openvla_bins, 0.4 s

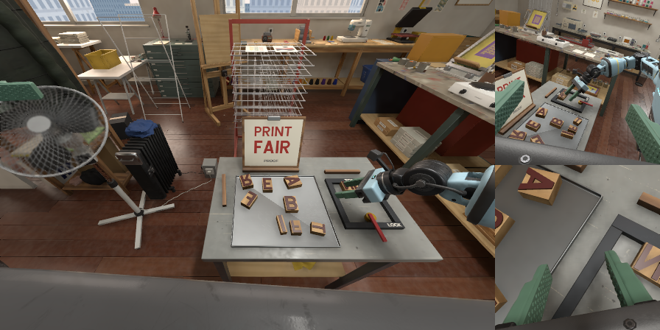R 332 83 566, -41 26 87, 72 -49 49, 58. L -277 -58 180, 95 -17 26, 30 68 -67, 110. Base. Camera 543, 0 -71 -71

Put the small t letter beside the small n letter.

105 143 113 127 168 168 135 128 128 128 128 128 128 255 128 128 128
